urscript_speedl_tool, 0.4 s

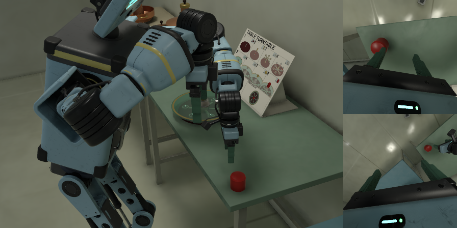R 37 513 913, 0 100 0, 18 0 98, 110. L 145 875 1206, 0 100 0, -2 0 100, 74. Base. Camera 976, -4 50 86, 100 7 0

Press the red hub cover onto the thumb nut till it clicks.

speedl(in_tool([0.000, 0.000, 0.000, 0.00, 0.00, 0.00]), a=5) # right
rq_move(0) # right
speedl(in_tool([-0.032, -0.114, 0.009, 0.00, 0.00, -0.59]), a=5) # left
rq_move(76) # left
set_base([0.000, 0.000, 0.000])
